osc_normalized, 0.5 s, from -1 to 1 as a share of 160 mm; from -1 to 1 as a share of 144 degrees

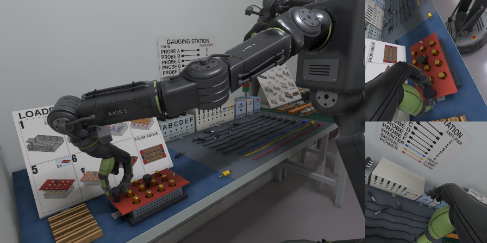R 424 51 363, 0 0 -100, 100 0 0, 96, tips 15 -12 123, 21 106 124, 4 106 125, -13 107 122, -28 104 102. L 97 726 74, -8 15 -99, -47 87 17, 21, tips 15 -28 124, 24 -64 126, 6 -64 125, -10 -42 56, -22 -41 51. Base. Camera -444 750 394, 89 -36 -29, -39 -92 -6

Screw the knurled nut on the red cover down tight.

[0.002, 0.000, -0.001, 0.000, 0.000, 0.000, -1.00, 0.000, 0.000, 0.000, 0.000, 0.000, 0.000, 0.000, 0.000, 0.000, 0.000, 0.000, 0.000, 0.000, 0.000, 0.000, -0.001, 0.002, 0.000, 0.000, 0.002, -0.148, 0.87, 0.000, 0.000, 0.000, 0.000, 0.000, 0.000, 0.000, 0.000, 0.000, 0.000, 0.000, 0.000, 0.000, 0.000, 0.000, 0.000, 0.000, 0.000]
